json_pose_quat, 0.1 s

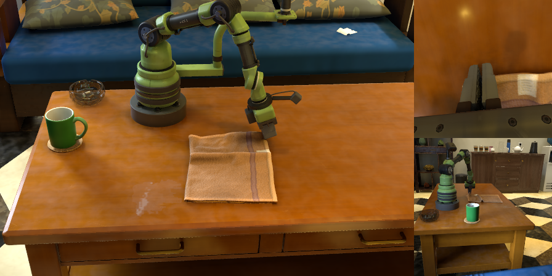R 192 321 37, -1 31 -95, 100 6 1, 4. Camera 1489 35 866, -84 7 -54, 7 100 1
{"arm": {"position": [0.192, 0.321, 0.037], "rotation": [0.112, -0.677, -0.719, -0.109], "gripper": 0.004}}

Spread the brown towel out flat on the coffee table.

{"arm": {"position": [0.192, 0.321, 0.043], "rotation": [0.112, -0.678, -0.719, -0.108], "gripper": 0.003}}
